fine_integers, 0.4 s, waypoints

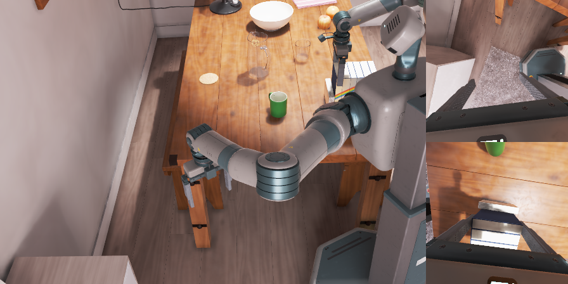R 615 -176 925, -1 0 -100, 88 -48 -1, 125. L 215 639 987, 2 -2 -100, 2 -100 2, 128. Base. Camera -779 989 2169, 69 -27 -67, -43 -90 -9
61538,-17615,92492,-26974,-15983,80,12481,21498,63926,98710,31197,340,354,12800,0,0,0

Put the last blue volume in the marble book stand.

61535,-17669,92761,-26966,-15995,97,12800,21451,63939,98701,31204,335,349,12800,1,-1,-2
